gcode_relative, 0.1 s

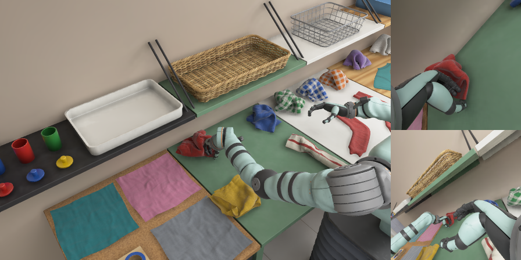R 433 -150 211, 1 99 -17, 100 -1 0, 54, tips 13 6 104, 18 73 105, 4 73 105. L 678 168 13, 1 0 -100, -100 1 -1, 20, tips 13 -23 104, 17 -55 105, 3 -56 105. Base. Camera -145 796 1028, 64 -42 -65, -58 -81 -4

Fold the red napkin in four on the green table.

T1 G91 G1 X0.0 Y0.0 Z0.0 A0.0 B0.0 C0.0 S54.6
T2 G91 G1 X0.6 Y0.0 Z-0.1 A0.0 B0.0 C0.0 S12.0
